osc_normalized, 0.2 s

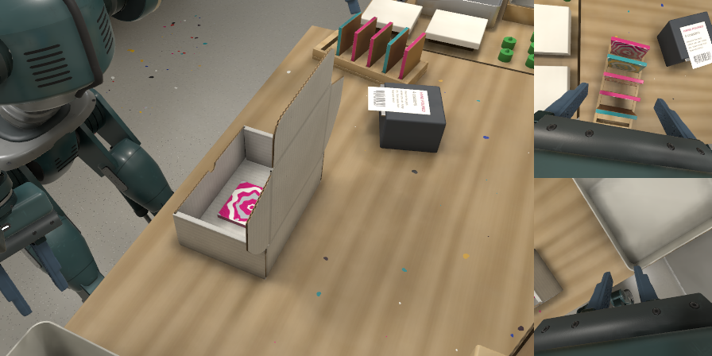R 381 -342 142, 29 -8 -95, -26 -97 0, 36. L 447 521 161, 46 -6 -88, -13 -99 0, 109. Base. Camera 776 -486 660, -35 61 -71, 87 50 0

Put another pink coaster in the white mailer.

[0.000, 0.000, 0.000, 0.000, 0.000, 0.000, 0.35, 0.001, 0.019, -0.134, 0.000, 0.000, 0.000, -0.98, 0.000, 0.000, 0.000]
